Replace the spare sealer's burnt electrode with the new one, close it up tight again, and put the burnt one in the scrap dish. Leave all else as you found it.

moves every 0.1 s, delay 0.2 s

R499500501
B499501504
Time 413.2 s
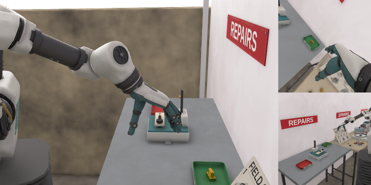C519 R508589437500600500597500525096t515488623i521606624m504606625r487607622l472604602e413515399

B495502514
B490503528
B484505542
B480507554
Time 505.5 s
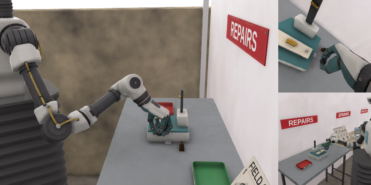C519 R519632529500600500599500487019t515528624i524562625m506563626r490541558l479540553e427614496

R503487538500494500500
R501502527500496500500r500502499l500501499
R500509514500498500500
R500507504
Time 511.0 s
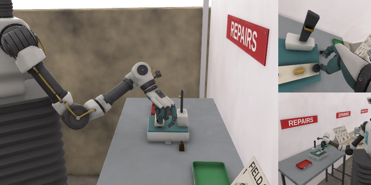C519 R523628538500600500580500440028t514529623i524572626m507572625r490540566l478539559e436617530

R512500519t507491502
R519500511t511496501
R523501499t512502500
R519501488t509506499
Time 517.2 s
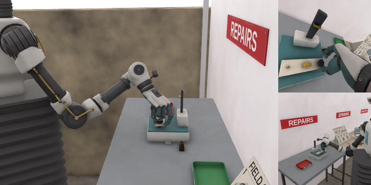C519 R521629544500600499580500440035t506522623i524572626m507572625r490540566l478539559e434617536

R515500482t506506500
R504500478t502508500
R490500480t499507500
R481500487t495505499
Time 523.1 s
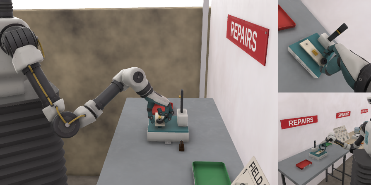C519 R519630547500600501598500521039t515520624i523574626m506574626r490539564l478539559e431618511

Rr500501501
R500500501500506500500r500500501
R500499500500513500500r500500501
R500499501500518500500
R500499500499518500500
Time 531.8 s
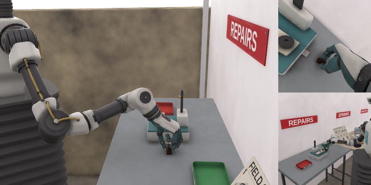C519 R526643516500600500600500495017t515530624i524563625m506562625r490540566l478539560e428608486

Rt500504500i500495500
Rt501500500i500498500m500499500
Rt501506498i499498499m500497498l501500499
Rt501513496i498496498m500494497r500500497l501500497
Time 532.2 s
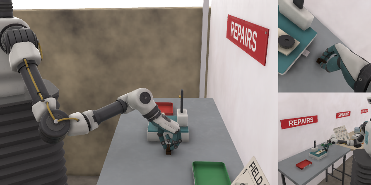C519 R526643516500600500600500495010t515533625i524558626m506558626r490540566l478539560e428608486

Rt502517494i498494497m500492496
Ri499493497r500500497
Rt501516494i499492497m499492496r500500497l501500497
Rt501515495
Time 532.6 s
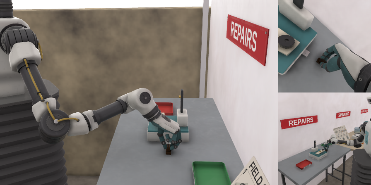C519 R526644516500600500600500495008t515535624i523558625m506557625r490540564l479539557e428608486

Rr500500497
R501499500r500500497l500500498
hold
hold
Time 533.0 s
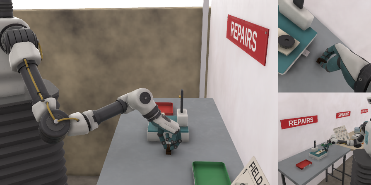C519 R526644516500600500600500495007t515535624i524558625m506557625r490540561l479539555e428608486

Rr500501498l500501498
R499499501
hold
R499497501m500492497r499501499l500501499
R499494501
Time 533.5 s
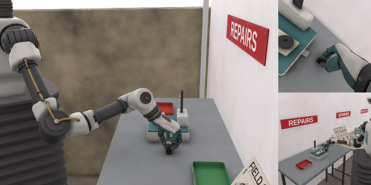C519 R527643516500600500600500495007t515535624i524558625m506557625r491541557l479540552e428608486

R499482501500497500500
R499466501500494500500t501515495r500502499l500501500
R497451504500490500500
R494444511500489500500
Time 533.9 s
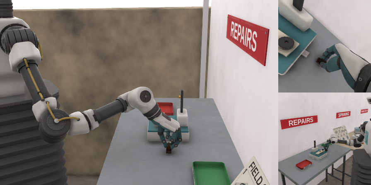C519 R527641516500600500600500496007t515535624i524558625m506557625r490541556l478541551e429607484

R488452524500489500500
R482467539500489500500
R481485552500490500500
R487495559500490500500
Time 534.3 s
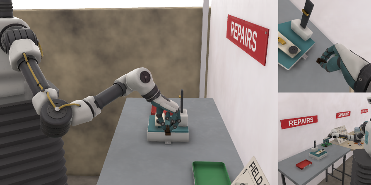C519 R525622519500600500600500509007t515535624i524558625m506557625r490543556l478542551e434595475

R494499562500490500500
R499500564500489500500
R502499564500489500500
R503499564500489500500
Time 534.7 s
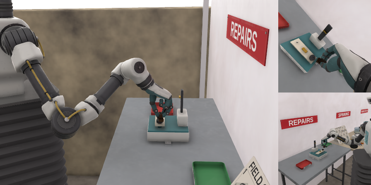C519 R520619540500600500597500522007t515535624i524558625m506557625r490543556l478542551e436611499

R503500562500489500500
R504500563500489500500
R505500563500489500500
R505499563500489499500
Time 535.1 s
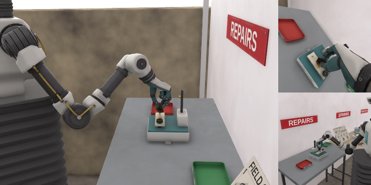C519 R521619564500600500593500536007t515535624i524558625m506557625r490543556l478542551e438615531

R505499563500489499500
R506499562500489499500
R507500562500488500500t500516495i499493498m499491496
R507501561500488500500
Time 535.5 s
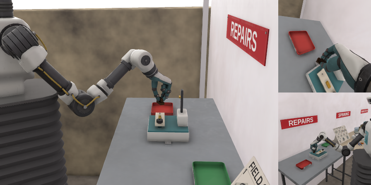C519 R524619587500600500587500549007t515535624i524558625m506557625r490543556l478542551e439610554

R507507559500488500500
R507517555501489499500
R505530543501490499500
R503539528501490499500
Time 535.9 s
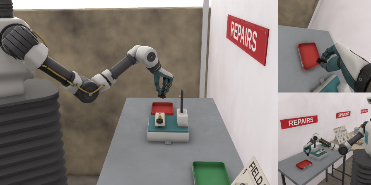C519 R527619611500600499578501563007t515535624i524558625m506557625r490543556l478542551e441600568

R501535512500493500500
R500520503501496500500
hold
hold
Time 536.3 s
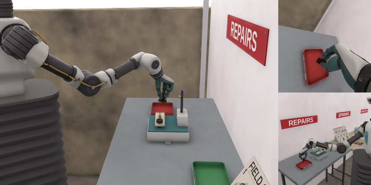C519 R529632623500600499569501572007t515535624i524558625m506557625r490543556l478542551e443596572

hold
hold
hold
hold
R499500499
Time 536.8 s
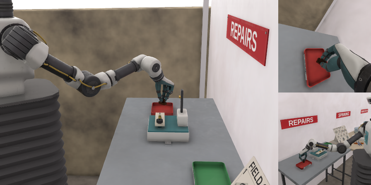C519 R529634623500600500569500573007t515535624i524558625m506557625r490543556l478542551e443596571

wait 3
R498508500
R498516500
R498520500499500500500
R499516500
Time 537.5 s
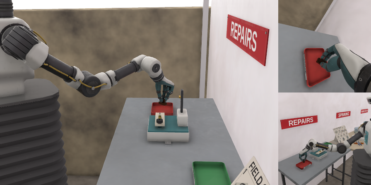C519 R529634623500600500569500573007t515535624i524558625m506557625r490543556l478542551e443597571

R499512500
R499509500
R499505500
hold
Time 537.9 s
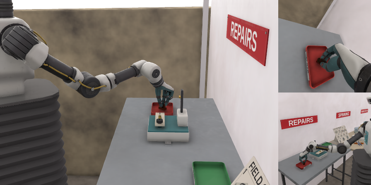C519 R529641623500600499569501573007t515535624i524558625m506557625r490543556l478542551e443597570

hold
hold
Rt500508498i499497499m500495498
Rt501500500i500499500m500499500
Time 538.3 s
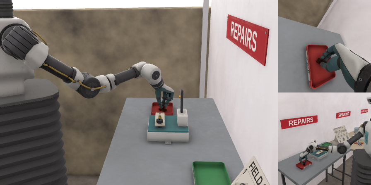C519 R529642623500600500569500573007t515535624i524558625m506557625r490543556l478542551e442598570

Rt500498500i500502500m500502500
Rt500496500i500504500m500504500
Rt500490500i500511500m500512500r500499502l500499501
Rt500484499i500515500m500517499r500497503l500500503
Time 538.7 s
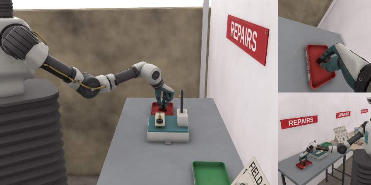C519 R529642623500600500569500573010t515533625i524558625m506558626r490543556l478542551e442598570

Rt500489500m500513500r500499505l501498505
Rr500499503l500499503
Rr500501505l501497504
Rr500499505
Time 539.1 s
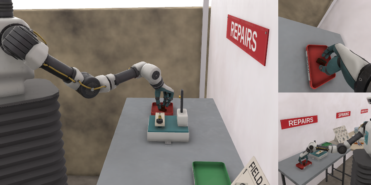C519 R529642623500600500569500573038t515520624i524572625m506573625r490541559l478541554e442598570

R499495500r500499505l501499503
R499486500
R499474501
R499463501l500501501
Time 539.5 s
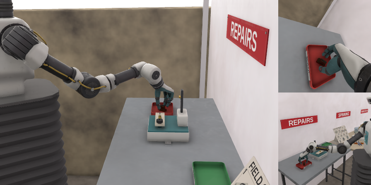C519 R529642623500600499569500573040t515519625i524574625m506574626r490540565l479538558e442598570

R499457500
R499456500
R499466500
R499481500
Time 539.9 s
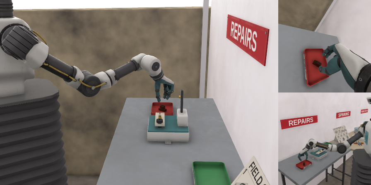C519 R529630623500600500569500573040t515519625i524574625m506574626r490540566l479539559e443596572

hold
hold
hold
hold
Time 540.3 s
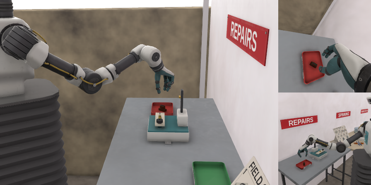C519 R529621623500600500569500573040t515519625i524574625m506574626r490540566l479539559e444594573

hold
hold
hold
hold
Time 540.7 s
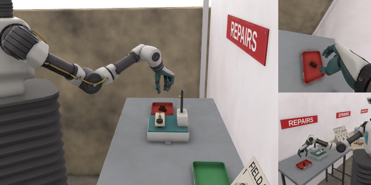C519 R529621623500600500569500573040t515519625i524574625m506574626r490540566l479539559e444594573

hold
hold
hold
hold
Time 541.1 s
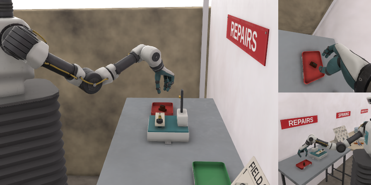C519 R529621623500600500569500573040t515519625i524574625m506574626r490540566l479539559e444593573

done
